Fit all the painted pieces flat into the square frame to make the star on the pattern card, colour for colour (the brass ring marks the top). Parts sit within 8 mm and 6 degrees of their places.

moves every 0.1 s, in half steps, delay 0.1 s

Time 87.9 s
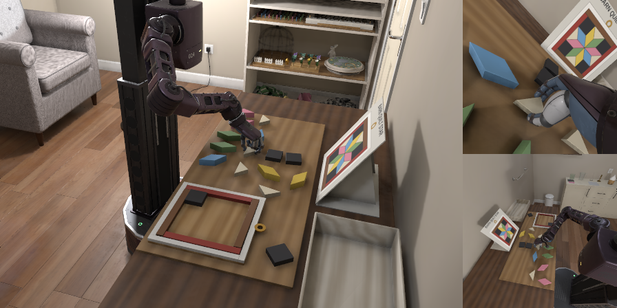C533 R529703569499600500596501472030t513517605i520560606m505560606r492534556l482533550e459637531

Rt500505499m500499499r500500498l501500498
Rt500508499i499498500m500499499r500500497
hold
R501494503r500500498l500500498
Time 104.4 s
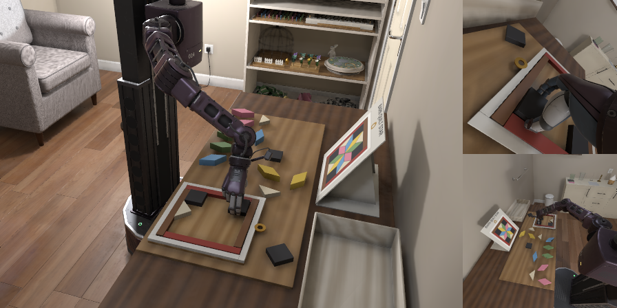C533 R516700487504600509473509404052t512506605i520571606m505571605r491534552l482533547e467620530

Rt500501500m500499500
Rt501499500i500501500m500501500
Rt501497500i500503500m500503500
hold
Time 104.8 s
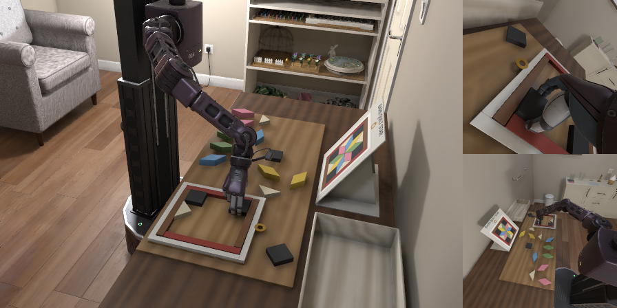C533 R516700487504600509473509404054t512505604i520572606m505572606r491534552l482533547e467620530

hold
hold
R501500507
R504500511t501498500
R504498511
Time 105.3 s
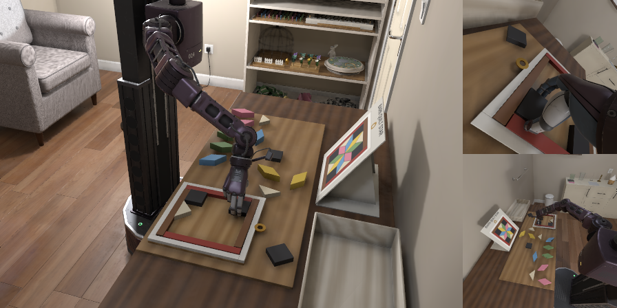C533 R517700487504600509473509404057t512504604i520574606m505574606r491534552l482533547e467620530

R503498508
hold
R498498499
Rt500501500
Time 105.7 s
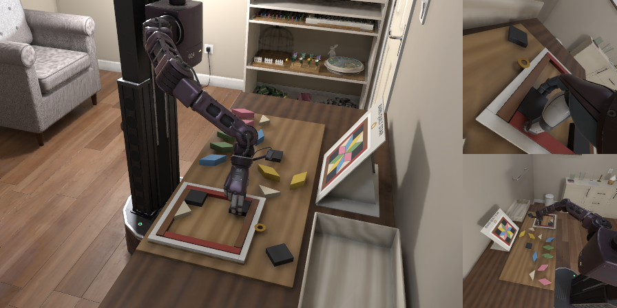C533 R517700488503600509473509404060t513502604i520575606m505575606r491534552l482533547e467620530

Rt500501500
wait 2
R497486501
R497474501t500505500i500496500m500495500r500500504l500500503
R499466502
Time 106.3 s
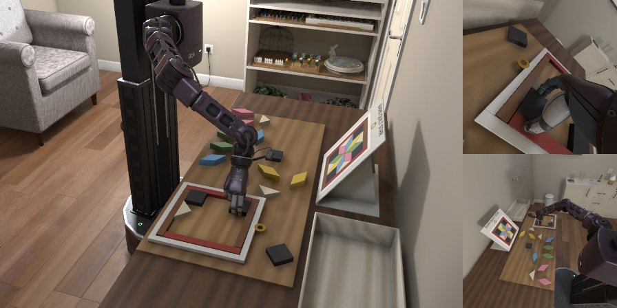C533 R517699488503600509473509404059t513503604i520574606m505574606r491534552l482533547e466619529

R504464506499502502500t500505500i500496500m500495500
R531460529497508503500t500505500i500496500m500496500
R559462558494516504500t500505500i500496500e556480517
R582474577492520503500i500499500m500498499
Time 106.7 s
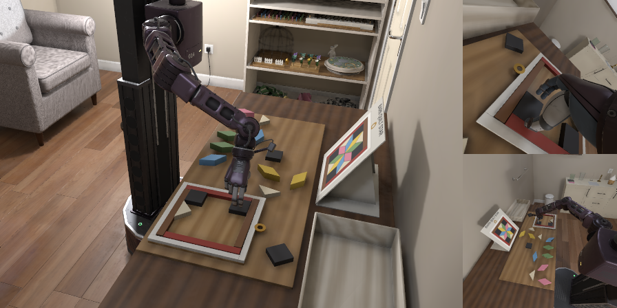C533 R521692491503600507469508405047t513509604i520569606m505568606r491534555l482533550e470615530

R584492580491522505500t500504500i500498500m500497499r500500498l501500499e599500543
R571510570493520506500t500502500m500498500r501500500l501500500e594510549
R555518553494516504500t499500500i500499500m500501500e578516546
R532520532t500499500r500500501l500500501
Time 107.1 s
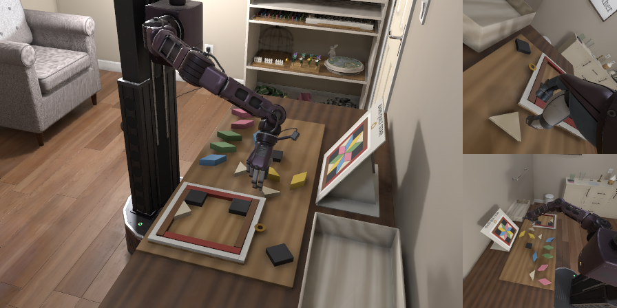C533 R536691505500600501456501410040t513513604i520566606m505565605r492534555l482533549e488616540

R512518517497504501500
R504510506
hold
hold
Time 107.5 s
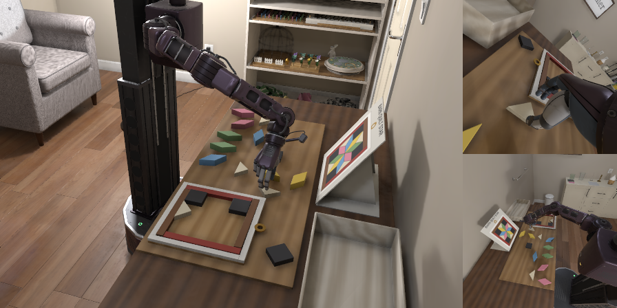C533 R539694508500600500453500412042t513512604i520566606m505567605r492534555l482533550e491618542

hold
R498508504
R498520504501498498500
R500530504
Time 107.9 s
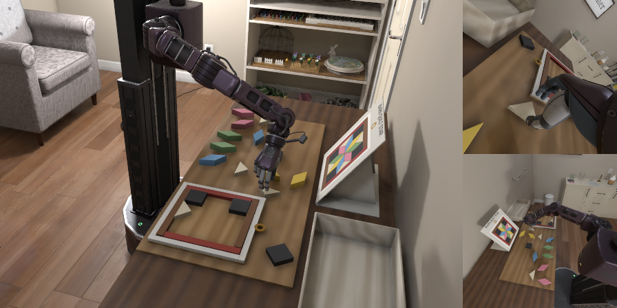C533 R539696509500600500454500411042t513512604i520566606m505567605r492534555l482533550e491620542

R501530503
R498526504
R499516502
R499510502
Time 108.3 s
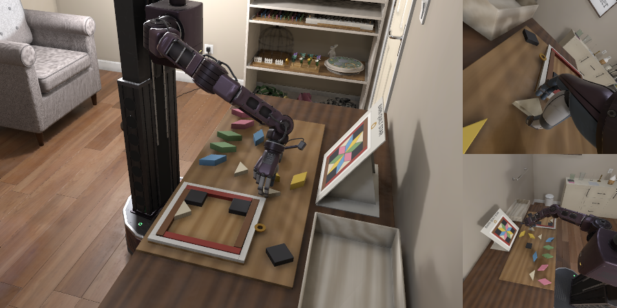C533 R539702509500600501454501411042t513512604i520566606m505567605r492534555l482533550e492624543

R499506502
R498504504
hold
hold
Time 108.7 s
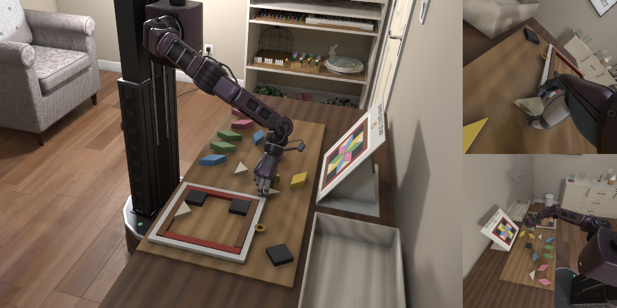C533 R539703509500600500454500411042t513512604i520566606m505567605r492534555l482533550e493624544

R499500502t500505500i500495500m500496501
hold
Rt500505500i500494500m500495500
Rt500504500i500494500m500494500
Rt500504500i500494500m500494500
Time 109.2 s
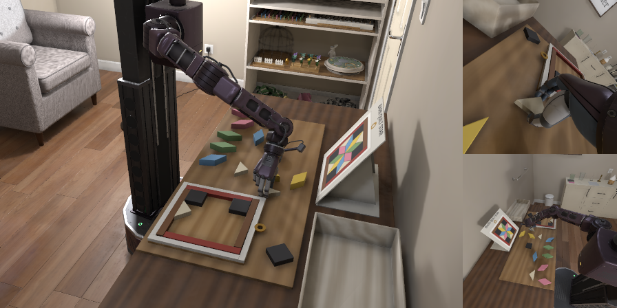C533 R539703509500600500454501411033t513516604i520562606m505563606r492534555l482533550e493625544

Rt500499500i500496500m500495500
Rt500504499i500498499m500499499l500500499
Rt500506499r500500498l500500498
Rt500508499i499497499m500499499
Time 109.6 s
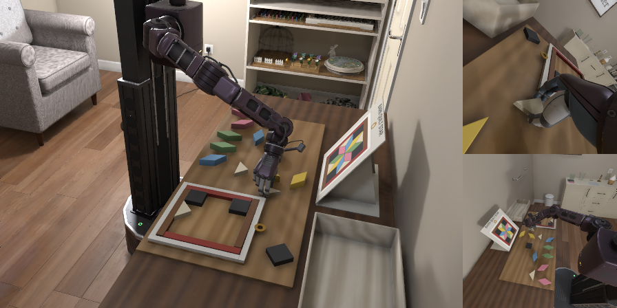C533 R539703509500600500454501411030t513516605i520558606m505559606r492534555l482533550e493625544

Rr500500497l501500498
Rm500497499l501500498
hold
hold
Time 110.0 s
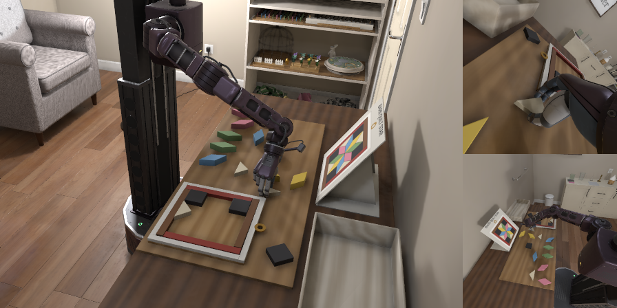C533 R539703509500600500454501411029t513517604i520559605m505560605r492534552l482533547e493625544

R499490502r500501499l500501499
R499482502
R499474502
R497466501
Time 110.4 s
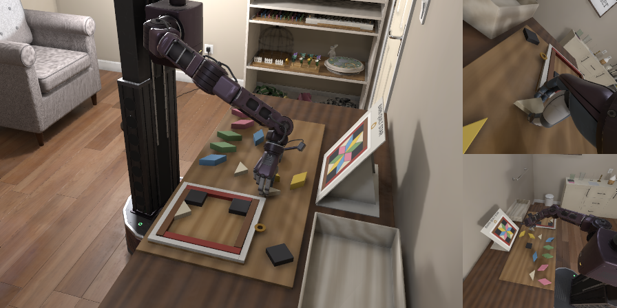C533 R539701509500600500454501411029t512517604i520558605m505560605r492535551l482534546e492623543

R484448497500498500500
R466434489503496499500
R437444478506490496500
R417468469508488497500
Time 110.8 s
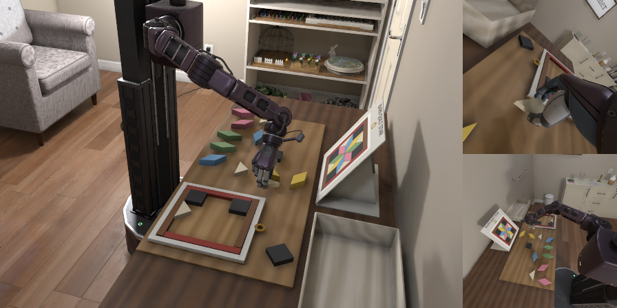C533 R536692508501600501455501411029t512517604i520558605m505560605r492535551l482534546e487616538

R406486466510486498500
R404496465510486498500e399476467
R404502465511486496500e398484473
R409508468511488496500e401496481
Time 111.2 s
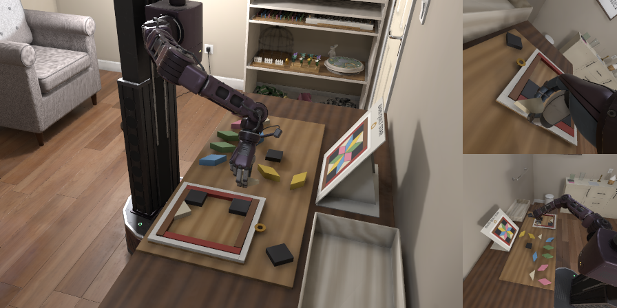C533 R516688500503600508465508407029t512517604i520558605m505560605r492535551l482534546e461609528

R423516472508490497500e418514487
R441522480505492498500e442518493
R466522489502494501500e469516497
R486520496
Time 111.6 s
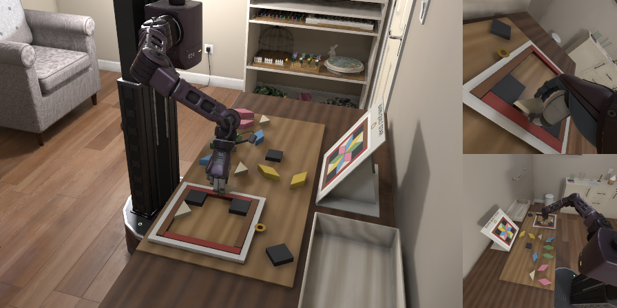C533 R502692494504599514472514405029t512517604i520558605m505560605r492535551l482534546e448612526

R498510499500500500500t502506499
hold
hold
R498504504499498502500
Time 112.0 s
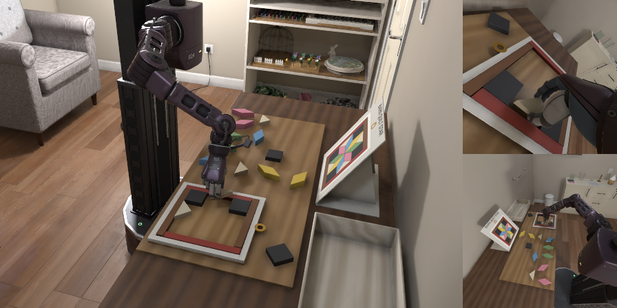C533 R501694494504599514472514405029t514517605i520558605m505560605r492535551l482534546e449613526

R498510504
R501518503
R499522502t499506499
R499520502498500499500e502520501
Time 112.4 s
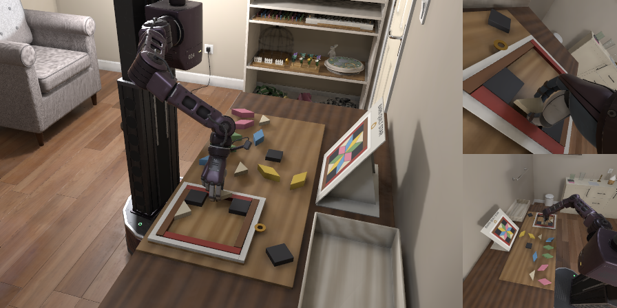C533 R501697494503599514473514405029t514517604i520559605m505560605r492535551l482534546e450614526

R499514502e500520500
R499510502
R501506503
R502502505
